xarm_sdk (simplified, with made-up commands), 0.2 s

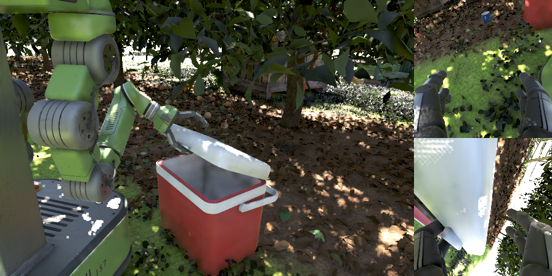R 346 -375 431, 25 -81 -53, 48 -37 80, 88, tips 19 -52 146, 18 51 147, -18 51 147, -18 -52 147. L 271 318 215, 72 -39 -58, -63 -72 -30, 126, tips 18 74 147, 18 -74 147, -18 -74 147, -18 74 147. Camera -481 -642 741, 91 25 -34, 27 -96 2
right.set_servo_cartesian([346.0, -375.4, 430.7, 123.4, 17.2, 28.5])
right.set_gripper_position(590)
right.move_thumb(18.8, -52.3, 146.4)
right.move_index(18.4, 51.2, 146.6)
right.move_middle(-18.4, 51.4, 146.7)
right.move_ring(-18.4, -52.5, 146.6)
left.set_servo_cartesian([270.8, 318.5, 215.3, -152.7, -49.5, -62.5])
left.set_gripper_position(850)
left.move_thumb(18.4, 74.0, 146.6)
left.move_index(18.4, -74.1, 146.5)
left.move_middle(-18.4, -74.1, 146.5)
left.move_ring(-18.4, 74.1, 146.5)

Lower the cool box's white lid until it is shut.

right.set_servo_cartesian([326.5, -360.3, 401.7, 121.0, 15.1, 29.3])
right.set_gripper_position(592)
right.move_thumb(18.8, -51.3, 147.3)
right.move_index(18.4, 51.6, 146.6)
right.move_middle(-18.4, 51.7, 146.7)
right.move_ring(-18.4, -51.1, 146.7)
left.set_servo_cartesian([270.8, 318.4, 215.3, -152.7, -49.5, -62.5])
